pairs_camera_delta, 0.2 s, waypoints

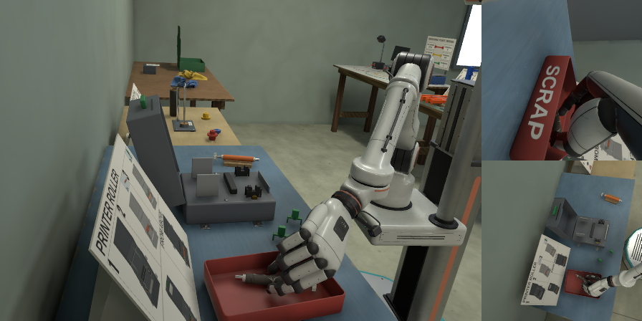R 72 237 782, -80 52 29, -9 37 -93, 20, tips 21 37 177, 22 96 178, 9 60 104, -14 57 93, -31 55 84. Camera 527, 7 -93 -37

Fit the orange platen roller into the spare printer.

position x=+3 y=-44 z=-18 rotation rx=-0.1 ry=+0.1 rz=+0.0 grip=-1 thumb thumb_x=+0 thumb_y=+0 thumb_z=+0 index index_x=+0 index_y=+0 index_z=+0 middle middle_x=+0 middle_y=+2 middle_z=+2 ring ring_x=+0 ring_y=+0 ring_z=+0 little little_x=+1 little_y=+1 little_z=-1
